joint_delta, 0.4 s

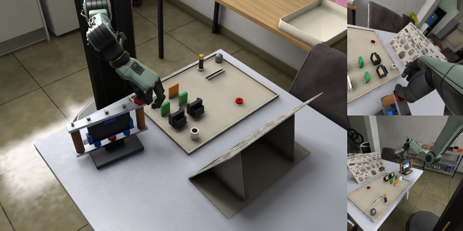R joints -10 15 97 30 -90 -49, 570 209 957, -1 0 -100, 40 92 -1, 32, tips 35 40 145, 31 91 150, 8 91 150, -13 48 79. Torso joints 760. Base. Camera 1456 262 1778, -70 3 -71, 4 100 1

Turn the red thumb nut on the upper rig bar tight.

R544464552513468463522t469477502r500500499 B500500498
